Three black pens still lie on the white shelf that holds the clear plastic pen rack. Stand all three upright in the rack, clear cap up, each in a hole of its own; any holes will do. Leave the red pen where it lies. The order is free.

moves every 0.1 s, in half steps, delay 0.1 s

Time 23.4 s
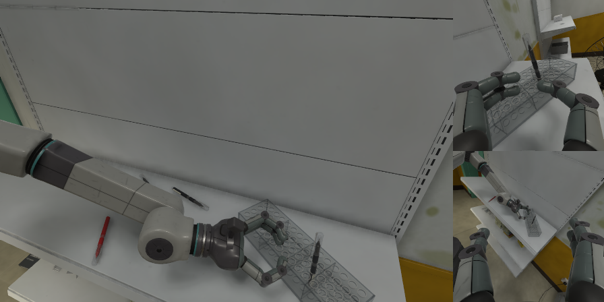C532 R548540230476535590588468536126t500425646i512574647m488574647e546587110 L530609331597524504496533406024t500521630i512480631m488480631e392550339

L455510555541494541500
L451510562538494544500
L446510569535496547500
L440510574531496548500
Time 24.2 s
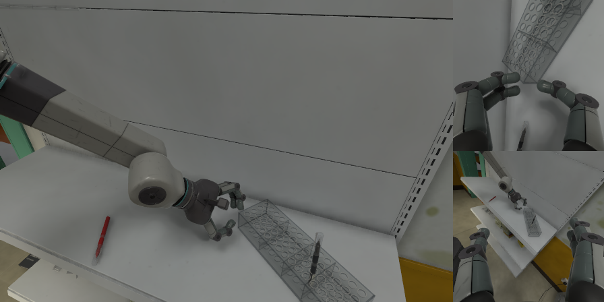C532 R548540230476535590588468536126t500425646i512574647m488574647e546587110 L505616361563571532467562429024t500521630i512480631m488480631e401513321

L414502574512496551500e473518509
L408500574506494551500e475522512
L408498566504494548500e484520512
L423498549501496540500e494516511
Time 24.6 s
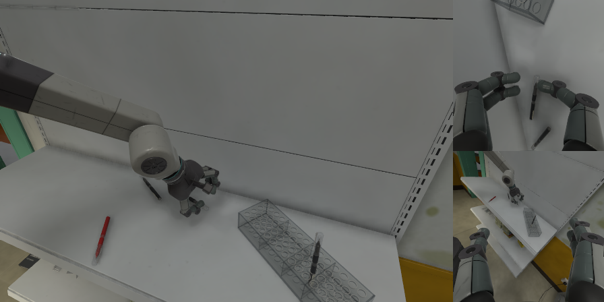C532 R548540230476535590588468536126t500425646i512574647m488574647e546587110 L486617377534586539448551432024t500521630i512480631m488480631e395515321

L445496532500496530500e505506506
L468498516499498517500e511500503
Le508500503
hold
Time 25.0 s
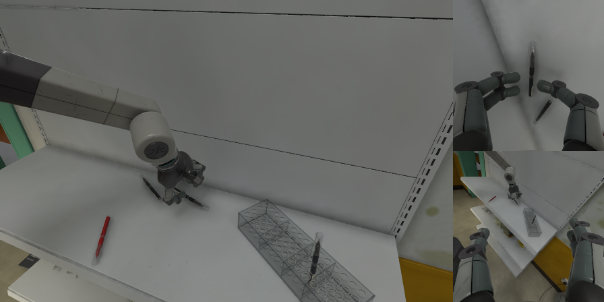C532 R548540230476535590588468536126t500425646i512574647m488574647e546587110 L476618383518590539441541431024t500521630i512480631m488480631e394517322

hold
hold
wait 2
L500498500
hold
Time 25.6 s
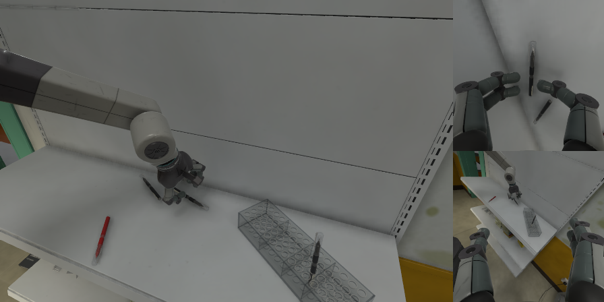C532 R548540230476535590588468536126t500425646i512574647m488574647e546587110 L476618383517590539441542431024t500521630i512480631m488480631e394517322

hold
hold
L503508506491498508500
L508520514482498513500
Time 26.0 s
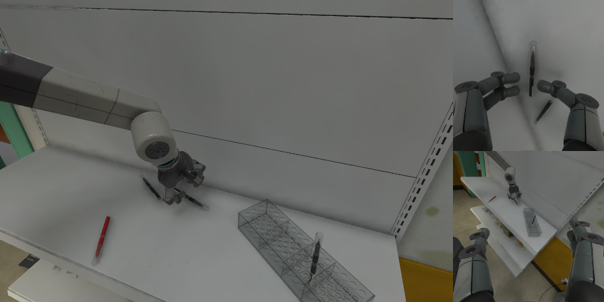C532 R548540230476535590588468536126t500425646i512574647m488574647e546587110 L476618384517591539441541431024t500521630i512480631m488480631e394517322

L511532517475498517500
L508534517474498516500
L504534513477498516500
L501530507480498513500
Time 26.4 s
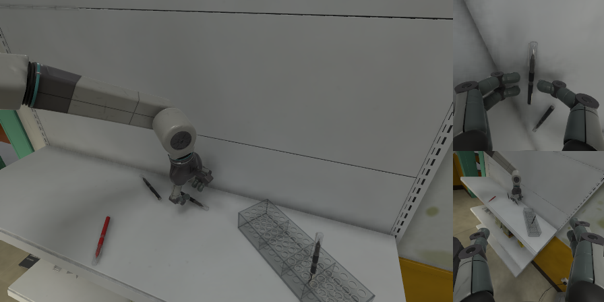C532 R548541231476535590588468536126t500425646i512574647m488574647e546587110 L478625388505597523438521424024t500521630i512480631m488480631e400525330

L499526501487498509500
L499520499494500503500
L499516496499500501500
L499512496t500496500i500503500m500503500
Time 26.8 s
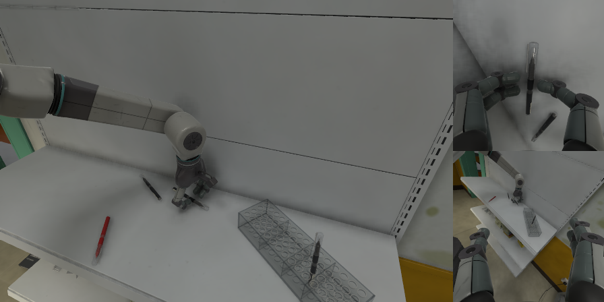C532 R548540230476535590588468536126t500425646i512574647m488574647e546587110 L478631388499599514438510422024t500521630i512480631m488480631e406532335

Lt500494500i500505500m500505500
L499502499i500505500m500505500
Li500505500m500505500
Lt500498501i500505500m500505500
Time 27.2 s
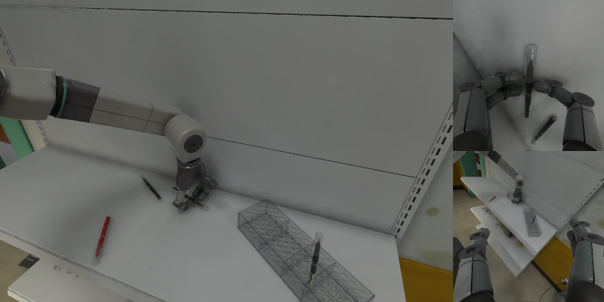C532 R548540230476535590588468536126t500425646i512574647m488574647e546587110 L478632388499599514438510422014t500516628i512484631m488484631e407532336

Li500505500m500505500
Lt500498501i500505500m500505500
Lt500497501i500505500m500505500
Lt500502501i500500499m500502500
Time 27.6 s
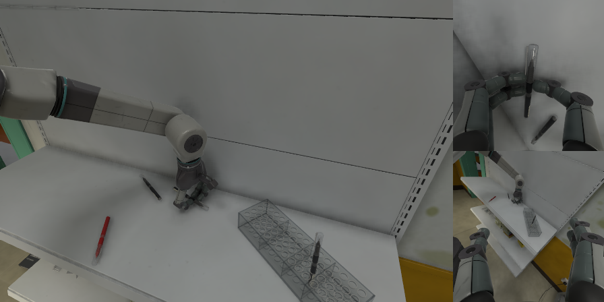C532 R548540230476535590588468536126t500425646i512574647m488574647e546587110 L478632388499599514438510422008t500514629i512489631m488490631e407532336

Lt500498498i500503498m500502498
Lt500494496i500505496m500505496
Lt500491495i500508496m500507495
hold
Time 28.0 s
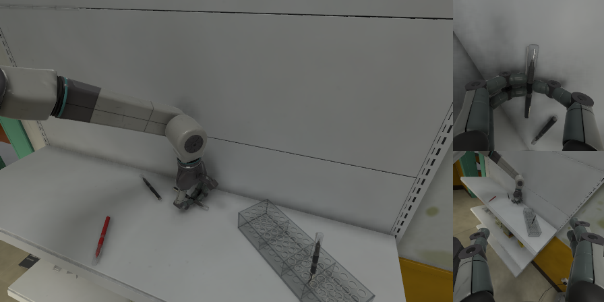C532 R548540230476535590588468536126t500425646i512574647m488574647e546587110 L478633388499599514438510422005t500513628i512490630m488491630e407532336

L497490497m500507497
L497480497
L499470499t500492496i500508497m500508497
L497464497501500499500t500491496m500508496
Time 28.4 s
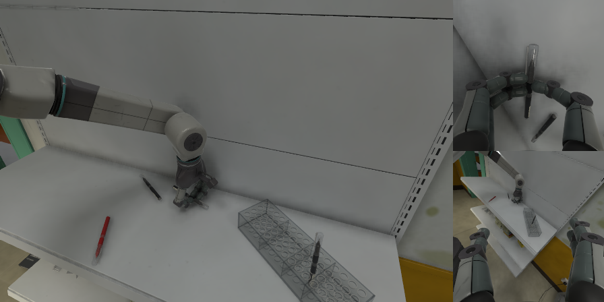C532 R548540230476535590588468536126t500425646i512574647m488574647e546587110 L478631388499599514438510422005t500513628i512491630m488491630e406532335

L499454496507500496500
L499446496512502492500
L499438496517502489500e473464473
L497438497519502488500e473462471
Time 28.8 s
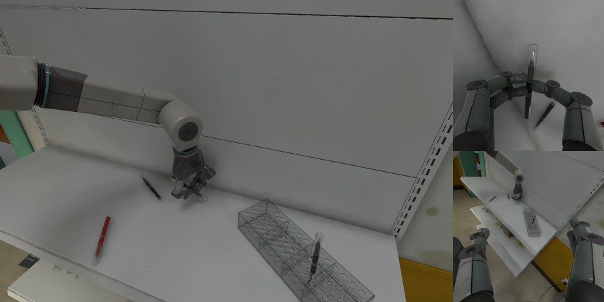C532 R548540230476535590588468536126t500425646i512574647m488574647e546587110 L478622388503598520438517424004t500513629i512491631m488491630e402528333

R499498496 L497458497513500491500
L500482497
hold
hold
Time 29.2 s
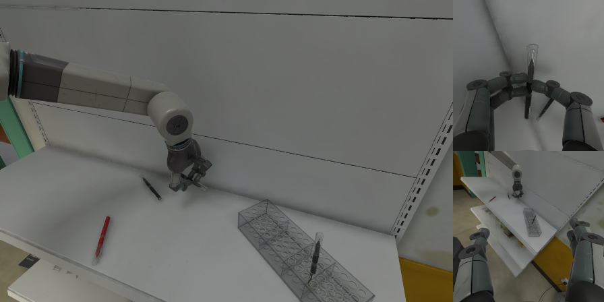C532 R548540230476535590588468536126t500425646i512574647m488574647e546587110 L478615388508596527439527425004t500513629i512491631m488491630e398523328

hold
hold
L497494494
L497494494
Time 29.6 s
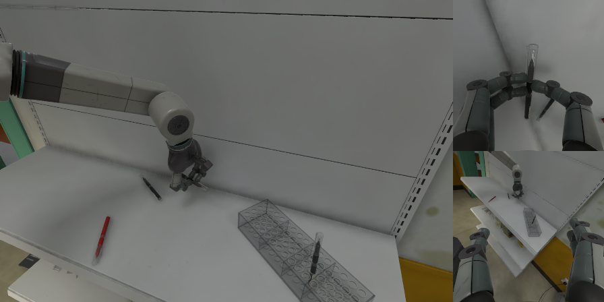C532 R548540230476535590588468536126t500425646i512574647m488574647e546587110 L478615388508596527439526425004t500513629i512491631m488491630e398523328

hold
hold
hold
L505484493503494489500
L513470488505488476500
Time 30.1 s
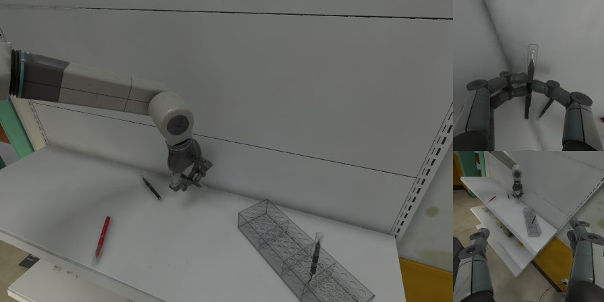C532 R548541230476535590588468536126t500425646i512574647m488574647e546587110 L478615388508596527439527425004t500513629i512491631m488491630e398523328

L523454484506484462500
L531450480506480454500i500509495
L536450477505478449500
L541452476501478448500
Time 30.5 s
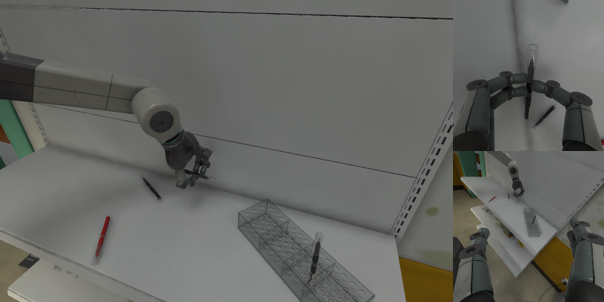C532 R548540230476535590588468536126t500425646i512574647m488574647e546587110 L484606385531589534459544420004t500513629i512491631m488491630e389522325

L545454475498480448500
L548458475495482447500e476504489
L548462475494484449500e485502492
L548466475491484449500e492504497
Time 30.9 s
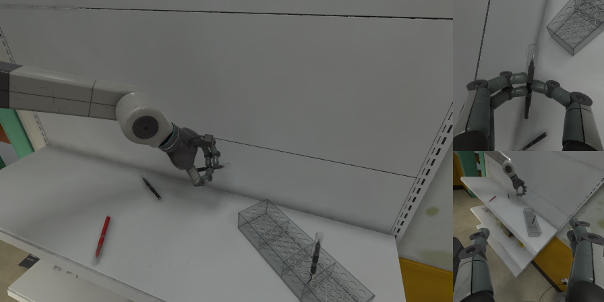C532 R548540230476535590588468536126t500425646i512574647m488574647e546587110 L495598381556574538489552415004t500513629i512491631m488491630e382523321

L553470472489484447500e498506504
L553476472487486447500e510504507
L555480474484490447500e519506512
L553486475482492448500e523508519
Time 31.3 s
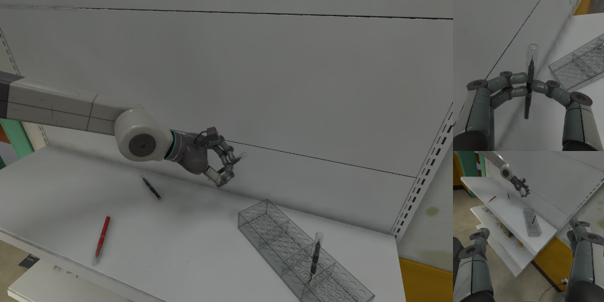C532 R548540230476535590588468536126t500425646i512574647m488574647e546587110 L506592376575552540517542411004t500513629i512491631m488491630e381523321

L552490477482494448500e523526531
L551498475479496448500e517550542
L545508478478496450500e505584553
L540512482476498451500
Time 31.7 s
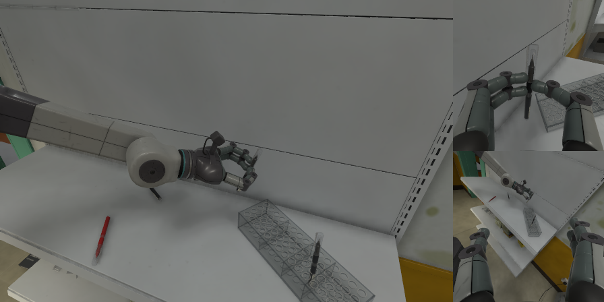C532 R548540230476535590588468536126t500425646i512574647m488574647e546587110 L518590371588528537533520408004t500513629i512491631m488491630e385528327

L530516486480500461500
L520514489486502473500
L509508492491502484500
L500498494497500494500
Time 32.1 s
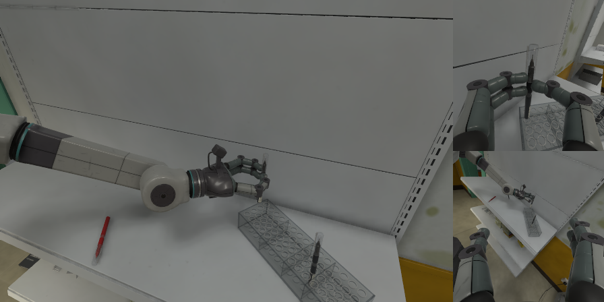C532 R548540231476535590588468536126t500425646i512574647m488574647e546587110 L524594369593510535535498406004t500513629i512491631m488491630e385547335

hold
L499496496
hold
L499498499
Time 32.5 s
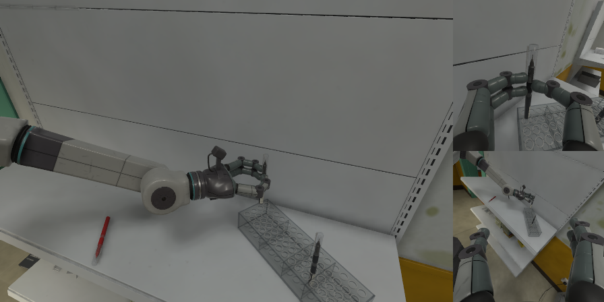C532 R548540230476535590588468536126t500425646i512574647m488574647e546587110 L524594369593509535535498406004t500513629i512491631m488491630e385548336

L497500500501500499500
L496504498502500496500
L496510498
L497514497501500499500
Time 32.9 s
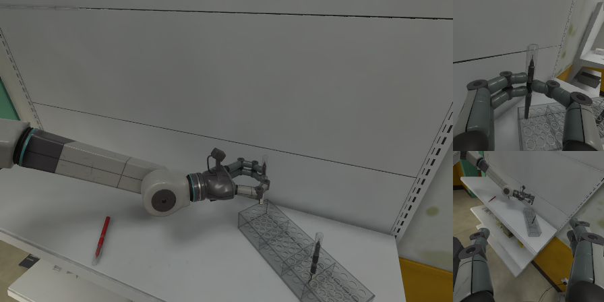C532 R548540230476535590588468536126t500425646i512574647m488574647e546587110 L524595369593507535535498406004t500513629i512491631m488491630e385549336

L497518497
L497522497
L499524499
L499526499
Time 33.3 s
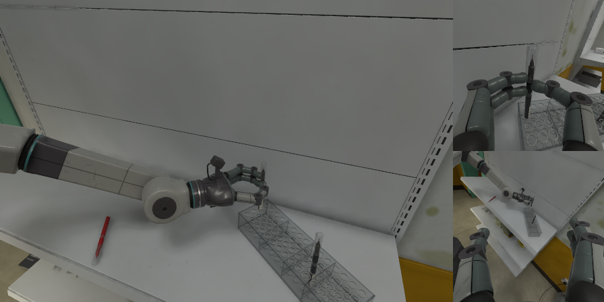C532 R548540230476535590588468536126t500425646i512574647m488574647e546587110 L524600369593507535535498406004t500513629i512491631m488491630e386552337

L497526497
L499524496
L499520496
L499516496
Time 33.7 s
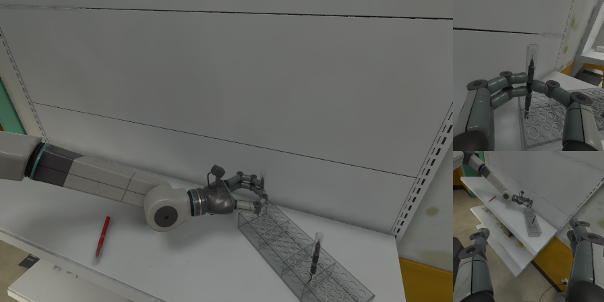C532 R548540230476535590588468536126t500425646i512574647m488574647e546587110 L524606369593507535535498406004t500513629i512491631m488491630e386556338

L499512499
L499510499
L497506497
hold
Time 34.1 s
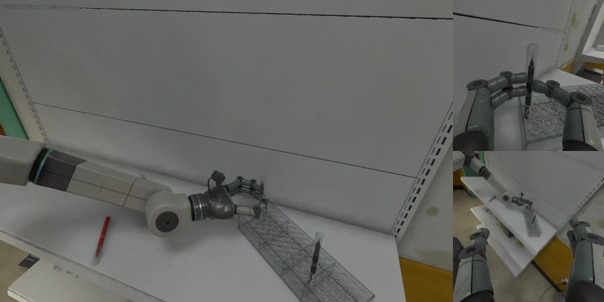C532 R548540230476535590588468536126t500425646i512574647m488574647e546587110 L524609369593507535535498406004t500513629i512491631m488491630e387559339

hold
Lt500495497i500504497m500504498
Lt500500499i500501500m500501500
Lt500501500i500499500m500499500
Lt500502500i500498500m500498500
